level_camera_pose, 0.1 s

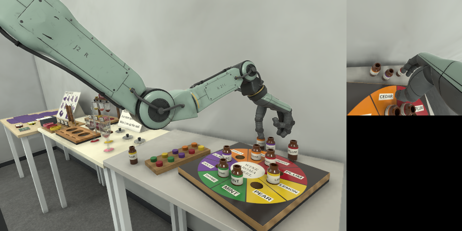R 347 269 678, -1 100 -1, 100 1 9, 59, tips 19 17 149, 31 94 150, 8 95 150, -13 48 79. Base. Camera 384, -2 24 97, 100 8 0
R587567420499600499600501509059t500500500i500500500m500500500r500500500 B500500500

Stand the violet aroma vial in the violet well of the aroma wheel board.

R591568428500600500600500505058r500501500
